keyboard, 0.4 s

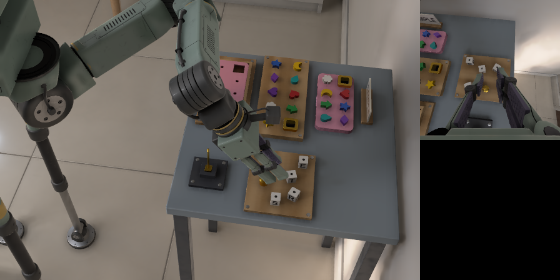R 112 880 627, 56 83 -3, -5 0 -100, 27. Camera 1781, -1 79 62, 100 1 0

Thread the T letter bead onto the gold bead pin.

> d34 f16 w19 q8 j1
